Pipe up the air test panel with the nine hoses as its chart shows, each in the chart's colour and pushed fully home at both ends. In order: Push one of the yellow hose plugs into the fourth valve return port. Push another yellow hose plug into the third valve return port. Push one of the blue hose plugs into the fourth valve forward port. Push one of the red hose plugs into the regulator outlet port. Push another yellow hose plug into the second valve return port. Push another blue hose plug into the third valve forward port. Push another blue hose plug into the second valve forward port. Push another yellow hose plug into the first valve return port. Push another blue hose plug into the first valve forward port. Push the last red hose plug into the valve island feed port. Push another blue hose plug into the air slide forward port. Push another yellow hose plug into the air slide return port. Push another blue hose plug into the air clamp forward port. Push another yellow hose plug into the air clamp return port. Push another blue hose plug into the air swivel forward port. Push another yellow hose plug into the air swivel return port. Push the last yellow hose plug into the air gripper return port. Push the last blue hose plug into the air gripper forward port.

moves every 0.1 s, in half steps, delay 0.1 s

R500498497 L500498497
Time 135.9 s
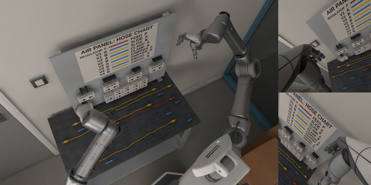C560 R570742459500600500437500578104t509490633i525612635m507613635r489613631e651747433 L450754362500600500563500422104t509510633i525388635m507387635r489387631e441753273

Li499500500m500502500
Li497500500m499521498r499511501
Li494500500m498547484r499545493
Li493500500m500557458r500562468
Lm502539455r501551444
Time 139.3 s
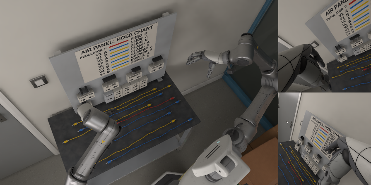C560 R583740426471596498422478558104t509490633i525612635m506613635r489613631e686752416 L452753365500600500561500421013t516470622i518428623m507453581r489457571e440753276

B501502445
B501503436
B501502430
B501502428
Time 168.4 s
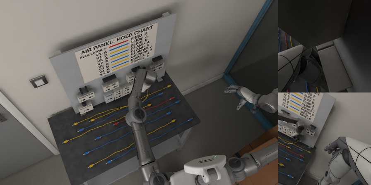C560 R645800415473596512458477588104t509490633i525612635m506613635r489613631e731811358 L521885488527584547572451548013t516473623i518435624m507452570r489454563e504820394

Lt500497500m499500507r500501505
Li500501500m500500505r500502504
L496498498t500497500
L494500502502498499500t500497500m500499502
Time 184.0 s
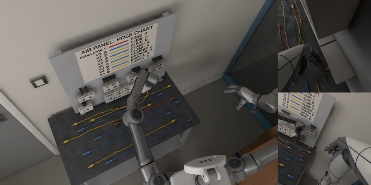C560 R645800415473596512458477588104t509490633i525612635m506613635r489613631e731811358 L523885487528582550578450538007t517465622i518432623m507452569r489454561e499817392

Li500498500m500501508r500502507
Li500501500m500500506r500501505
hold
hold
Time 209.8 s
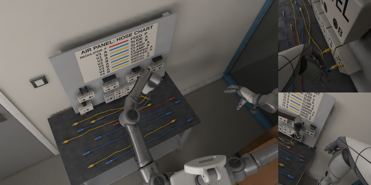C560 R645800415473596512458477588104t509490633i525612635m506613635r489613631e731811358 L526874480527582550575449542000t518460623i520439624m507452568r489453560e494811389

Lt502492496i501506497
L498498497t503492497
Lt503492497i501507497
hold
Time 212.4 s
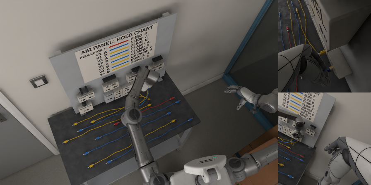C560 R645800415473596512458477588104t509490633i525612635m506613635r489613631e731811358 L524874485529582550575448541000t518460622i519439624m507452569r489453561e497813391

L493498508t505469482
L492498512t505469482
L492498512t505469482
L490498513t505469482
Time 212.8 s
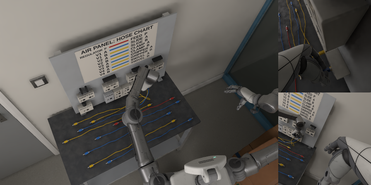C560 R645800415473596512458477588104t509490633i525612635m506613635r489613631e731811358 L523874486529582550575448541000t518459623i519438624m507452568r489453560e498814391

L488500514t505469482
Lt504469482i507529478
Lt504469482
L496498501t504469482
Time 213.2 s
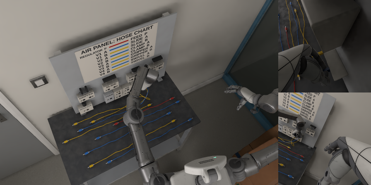C560 R645800415473596512458477588104t509490633i525612635m506613635r489613631e731811359 L522874487529582550575448541000t518459622i519438624m507452568r489453560e500815392

L498498497t504469482
Lt504469482
Lt504469482
Lt504469482i507529479
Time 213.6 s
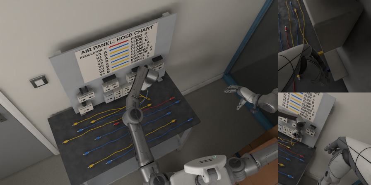C560 R645800416473596512458478588104t509490633i525612635m506613635r489613631e731811359 L522874487529582550575448541000t518460622i519438624m507452568r489453560e499814392

Lt504469482
Lt503476487i505523485
Lt501491497i502509496
Lt500501500i500499500
L499498498
Lt500501500
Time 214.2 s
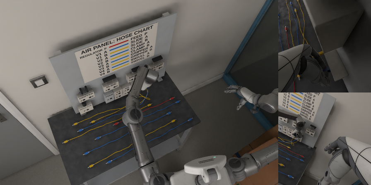C560 R645800415473596512458477588104t509490633i525612635m506613635r489613631e731811358 L522874487529582550575448541000t518461623i519438624m507452568r489453560e499814392

Lt500501500i500499500
Lt499503500i499497500
Lt499507500i499493500m500501504r500501503
Lt499509500i499490500m500501506r500501506
Lt499506500i499495500m499500506r500501506
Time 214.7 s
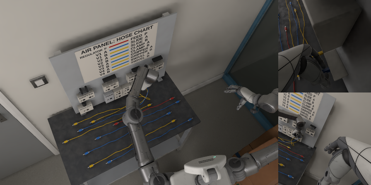C560 R645800415473596512458477588104t509490633i525612635m506613635r489613631e731811358 L522874487529582550575448541008t517466623i518432624m507453570r489454562e499814392

Lt500502500i500499500m499500507r500501506
Lm500500506r500501505
Lr500501504
Lm500500502
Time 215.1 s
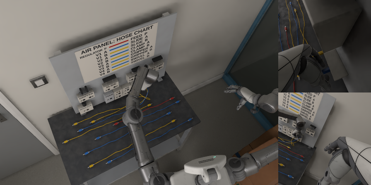C560 R645800415473596512458477588104t509490633i525612635m506613635r489613631e731811358 L522874487529582550575448541013t516470623i518428624m507453578r489456570e499814392

hold
L498494494m500500501
L498490488
L499484483
L498480476501504502500
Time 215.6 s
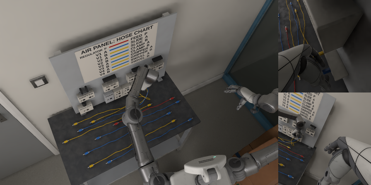C560 R645800415473596512458477588104t509490633i525612635m506613635r489613631e731811358 L522873486529582550575448541013t516470623i518429624m507453580r489456571e498813391

L503476469502510503500
L510474464501516504500
L517472461502524506500
L521476463505530509500
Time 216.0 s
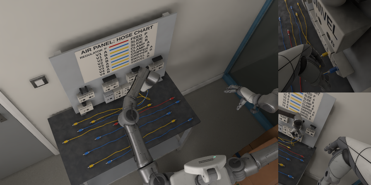C560 R645800415473596512458477588104t509490633i525612635m506613635r489613631e731811358 L524868480530581550579450535013t516470623i518429624m507453580r489456571e492808387

L525478464504534512500
L531482468503536510500
L533486471503536510500
L535488477504534512500
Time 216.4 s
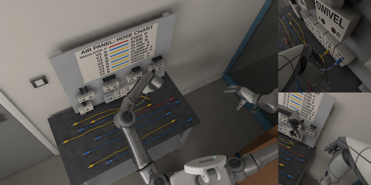C560 R645800415473596512458477588104t509490633i525612635m506613635r489613631e731811358 L530864473535582544589456512013t516470623i518429624m507453580r489456571e487802383

L539492482504534512500
L540498483504536512500
L541502488506536511500
L541506490506534511500
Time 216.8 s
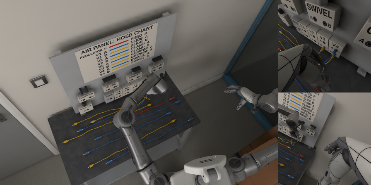C560 R645800415473596512458477588104t509490633i525612635m506613635r489613631e731811358 L539863469538584537592464486013t516470623i518429624m507453580r489456571e487799382

L543512493503534510500
L542514495503536510500
L539518497506536511500e513504507
L537520496506536511500
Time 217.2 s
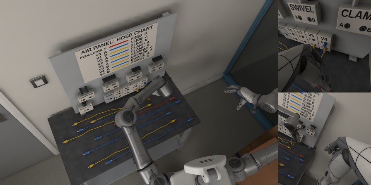C560 R645800415473596512458477588104t509490633i525612635m506613635r489613631e731811358 L548866467540587529588473461013t516470623i518429624m507453580r489456571e489800383

L537522496506534511500
L534526498506534511500
L532530498506534511500
L532530498506534511500
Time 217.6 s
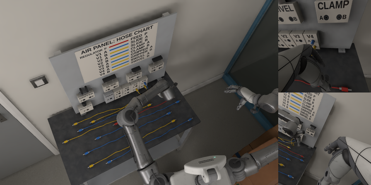C560 R645800415473596512458477588104t509490633i525612635m506613635r489613631e731811359 L557871467539589522576482438013t516470623i518429624m507453580r489456571e492801385

L530532499506534511500
L528534500506536511500
L527538502506536511500
L524542501506534511500
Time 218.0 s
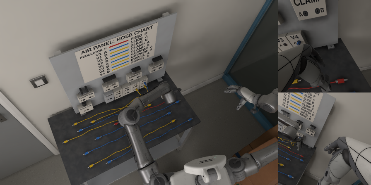C560 R645800415473596512458477588104t509490633i525612635m506613635r489613631e731811359 L564879467536592516558491419013t516470623i518429624m507453580r489456571e494805387

L522542503505530509500
L518538503505526506500
L512532503504518505500
L507524502502510503500
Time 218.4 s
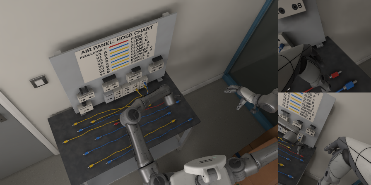C560 R645800415473596512458477588104t509490633i525612635m506613635r489613631e731811359 L569888468533594510538497407013t516470623i518429624m507453580r489456571e495811390

L504512499501506502500
hold
hold
L502504499
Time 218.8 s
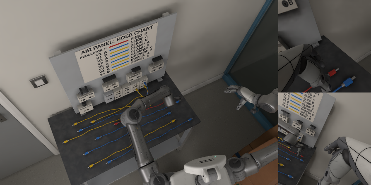C560 R645800415473596512458477588104t509490633i525612635m506613635r489613631e731811359 L570892468531595509532499405013t516470623i518429624m507453580r489456571e496813390

L506510501
L511518501500502500500
L512524503
L511524501502502499500
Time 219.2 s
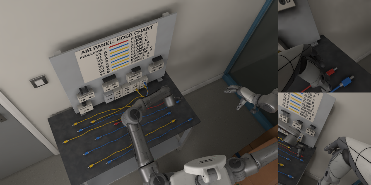C560 R645800415473596512458477588104t509490633i525612635m506613635r489613631e731811359 L572894469531594509532499405013t516470623i518429624m507453580r489456571e498815391

L509520498
L504514499
L502508499
hold
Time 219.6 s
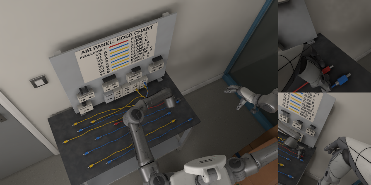C560 R645800415473596512458477588104t509490633i525612635m506613635r489613631e731811359 L574899469532594509531499405013t516470622i518429623m507453580r489456571e500818393

hold
Lt500498500i500501500
Lt501495500i500504500
hold
Li500504501
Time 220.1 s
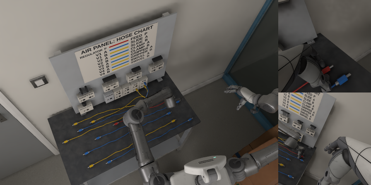C560 R645800415473596512458477588104t509490633i525612635m506613635r489613631e731811359 L574899469532594510531499405011t517469622i518430623m507453580r489456571e500818393

Lt500496501i500503501
Li500504501
Lt501496500
Lt501495500i501504500
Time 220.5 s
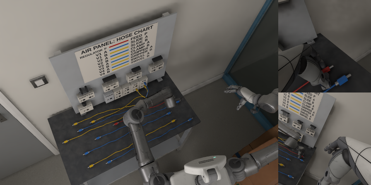C560 R645800415473596512458477588104t509490633i525612635m506613635r489613631e731811359 L574899469532594510531499405005t517464622i518433623m507453580r489456571e500818393

Lt500499500i500501500
Lt501489496i502511495m500500498r500500499
Lt502477489i504522487m500500496r500500497
Lt503469484i506529481
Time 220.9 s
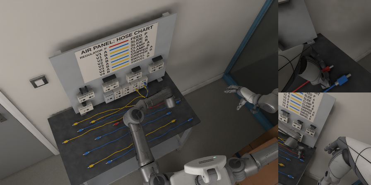C560 R645800415473596512458477588104t509490633i525612635m506613635r489613631e731811359 L574899469532594510531499405001t518462622i519435623m507453579r489456571e500818393

Lt503472486i505526484m500500497r500500497
L499502498t503476489i504522487m500500497r500500497
L499502498t502480492i504519490m500500497r500500497
Lt501484494i503516493m500500497r500499497
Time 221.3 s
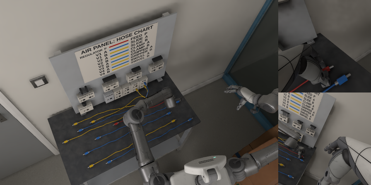C560 R645800415473596512458477588104t509490633i525612635m506613635r489613631e731811359 L574899469532594510531499405000t518459621i519437622m507453575r489456567e500818393

Lt501487496i502512495m500499497
Lt501491497i502509496m500500499
Lt500494498i500506498m500500501
Lt500498500i500502500m500501503r500500502
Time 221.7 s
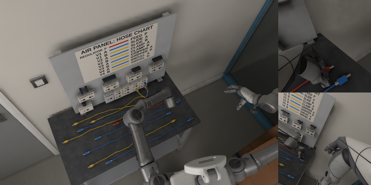C560 R645800415473596512458477588104t509490633i525612635m506613635r489613631e731811359 L574899469532594510531499405000t518460621i519436622m507453572r489455564e500818393

Lm500500503r500501503
Lt500497499m500500503
L499500498t500497499
L498496497t500497499r500500501
L493484495
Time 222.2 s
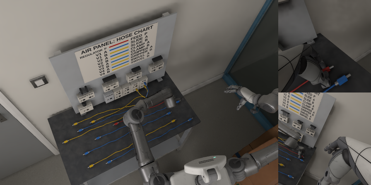C560 R645800415473596512458477588104t509490633i525612635m506613635r489613631e731811359 L574899469532594509531499405001t518461621i519436623m507453575r489456567e500818393

L488468492499498498500t500496499i501504498
L473452486496494495500
L460444478497488492500t500495499i501504499m500500498r500499498
L442438472496482488500i500505499m500500497r500500497e449462469
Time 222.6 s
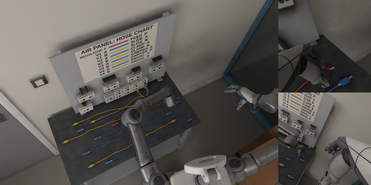C560 R645800416473596512458477588104t509490633i525612635m506613635r489613631e731811359 L571893468533594509533497406000t518460622i519437622m507453576r489456568e496814391

L430438466493478485500t501494498i501506498m500500497r500499497
L419442462491474482500t501492497i501507497m500499498r500499498
L415450461489472480500t501491497i502508497
L411456459491472479500t501490496i501509496m500500499r500500499
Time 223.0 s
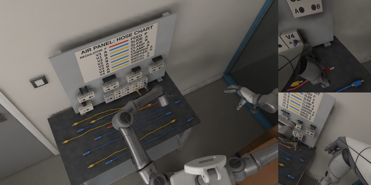C560 R645800415473596512458477588104t509490633i525612635m506613635r489613631e731811359 L557880461541590512547489413000t518460622i519437623m507453572r489455564e482806382

L407460457492472481500t501489496i501510496
L405466458491472482500t501488496i501511495
L405470458489472480500t501487495i502511494e435494432
L404474456489472480500t501487494i502512494e437498427
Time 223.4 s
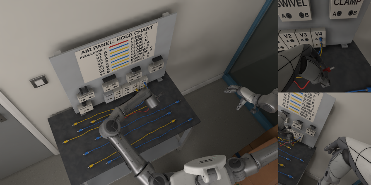C560 R645800415473596512458477588104t509490633i525612635m506613635r489613631e731811358 L538871453551584517562477425000t518460623i519438624m507452571r489455563e466803368

L401476456489472480500t501486494i502513494m500500499r500500499e443498425
L401480456491472479500t502485493i503513493
L401484456491472479500t502485493i503514493m500499499r500499499
L401488456489472480500t502484493i503515492m500499499r500499499
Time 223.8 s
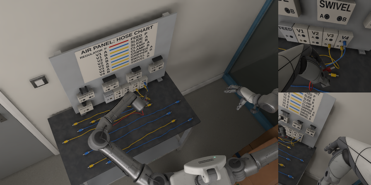C560 R645800415473596512458477588104t509490633i525612635m506613635r489613631e731811358 L518866444559577523572462442000t518459623i519438623m507452570r489455562e453803350

L401490456491472482500t502483492i502516491m500499499
L401494456492472481500t502483492m500500498r500500499
L401494456492472481500t502485493i503514492
L402498458491472482500t501487494i502512494r500499499
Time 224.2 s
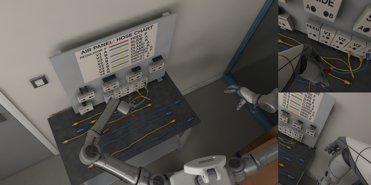C560 R645800415473596512458477588104t509490633i525612635m506613635r489613631e731811359 L496863436564570532576448461000t518459622i519438623m507451569r489454561e443805332

L404500459489472480500t501492497i501507497r500499499e484504438
L402502461491472479500t501492497i500507497
L402506461492472481500t501492497
L402510461492472481500t501492497
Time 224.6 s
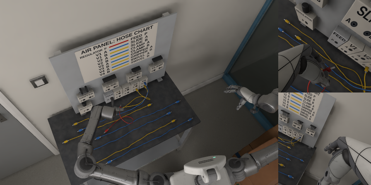C560 R645800415473596512458477588104t509490633i525612635m506613635r489613631e731811359 L475863427566562542573434482000t518460623i519438624m507452568r489453560e439807317

L403512462492472481500
L406518465491472482500
L405526471492472483500t501490496i501509496
L409534478493472482500t501488495i502511495
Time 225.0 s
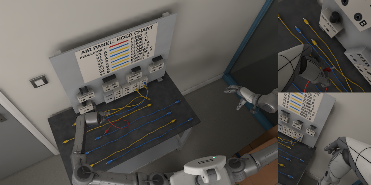C560 R645800415473596512458477588104t509490633i525612635m506613635r489613631e731811359 L453866420565555552564423501000t518460623i519438624m507452568r489453560e437809307

L413542487493472482500t501487494i502512494
L422546501492474483500t502485493i503514493
L432548514493478485500t502483493i503515492e498518540
L446542522497482490500t502482492i503516491
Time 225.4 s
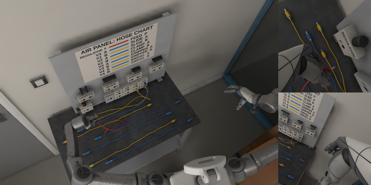C560 R645800415473596512458477588104t509490633i525612635m506613635r489613631e731811359 L434875418561550562551416518000t518459623i519438624m507452568r489453560e436813307

L461532528498488494500t502483492
L476518527498492497500t502483492
L487506523t502483492
L494500515t502483492
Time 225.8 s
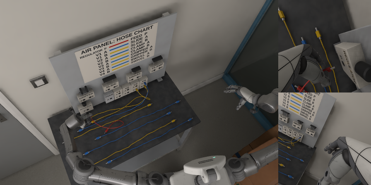C560 R645800415473596512458477588104t509490633i525612635m506613635r489613631e731811359 L424883424558548566543413525000t518459623i519438624m507452568r489453560e436817316

L498498507t502485493i503514493
Lt501490496i501509496
Lt501492497i501507497
hold
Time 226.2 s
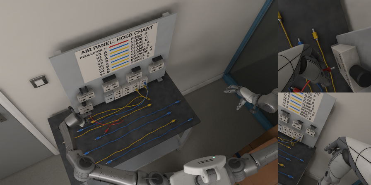C560 R645800415473596512458477588104t509490633i525612635m506613635r489613631e731811359 L423883426557548566543413525000t518459623i520438624m507452568r489453560e437818319

hold
Lt501492496
hold
L503496500
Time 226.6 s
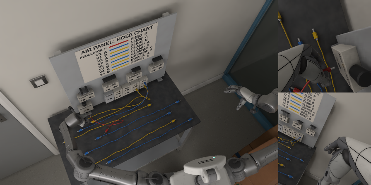C560 R645800415473596512458478588104t509490633i525612635m506613635r489613631e731811359 L423883426557548566544414525000t518459623i519437624m507452568r489453560e437818319

hold
hold
hold
L501498502499500498500
L498498504
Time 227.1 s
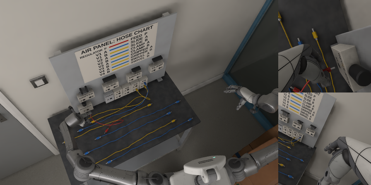C560 R645800415473596512458478588104t509490633i525612635m506613635r489613631e731811359 L423883426557548566544414525000t518460622i519438624m507452568r489453560e437818319

L496498508499500498500
L493496511
L494496512
L496498511
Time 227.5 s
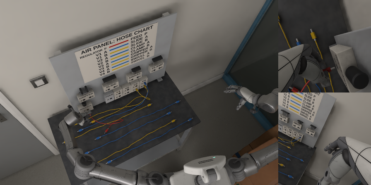C560 R645800415473596512458478588104t509490633i525612635m506613635r489613631e731811359 L422883428558548566542413526000t518460622i519437624m507452568r489453560e437819322

L496498508
L498498504
Lt502491496i501508496
L501498502t502489495i501510495
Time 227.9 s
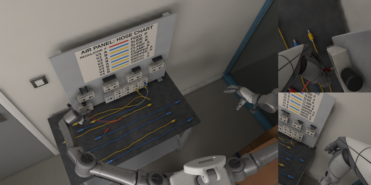C560 R645800415473596512457477588104t509490633i525612635m506613635r489613631e731811359 L421883430558548566542413526000t518460622i519437624m507452568r489453560e437820324

Lt502487495i502511494
Lt502486494i502513494
Lt503481491i504517490
L501498502t504471485i506526483m500500501r500501501
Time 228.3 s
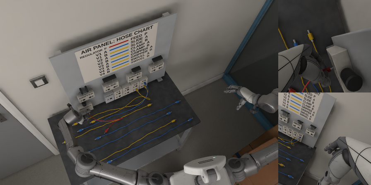C560 R645800415473596512458477588104t509490633i525612635m506613635r489613631e731811359 L421883430558548566542413526000t518460622i519438624m507452568r489453560e437820324

L500498503t505468482i507528480
Lt505467481i507529479m499500500
L501498504t505468481m500500499r500500499
L498500507t505468481
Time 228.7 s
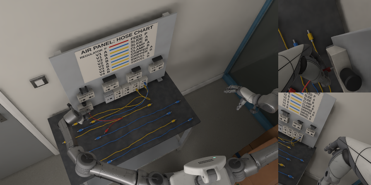C560 R645800415473596512458477588104t509490633i525612635m506613635r489613631e731811359 L421883431558548566542413526000t518459623i519438624m507452569r489454561e438820325

L496498511t505468481i507530479
L496498511t505468481
L494498512t505468481
L492498516t505468481
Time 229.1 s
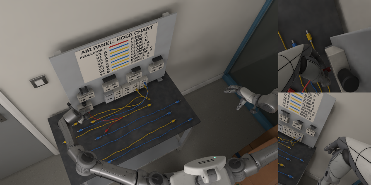C560 R645800415473596512458477588104t509490633i525612635m506613635r489613631e731811359 L420883432558548566542413526000t518459623i519437624m507452568r489454560e438821327

L492498516500498500500t505468481
L494500512t504469481
L496498508t504468482
L498498504t504468482
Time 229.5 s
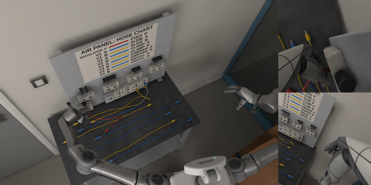C560 R645800415473596512457477588104t509490633i525612635m506613635r489613631e731811359 L420883433558549565542413527000t518459622i519437624m507452568r489454560e438822329

L500498500t504468482
L502498499t504468481
Lt504468481
Lt504469481
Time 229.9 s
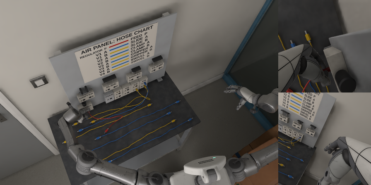C560 R645800415473596512458478588104t509490633i525612635m506613635r489613631e731811359 L420883433558548566542413527000t518458623i519437624m507452568r489454560e438821328

Lt504469481
L502498499t504469481
Lt504468481
Lt504469481
Lt504469481
Lt503473485i506526483
Lt501488495i502512494
Lt500501500i500500501
Li500499500
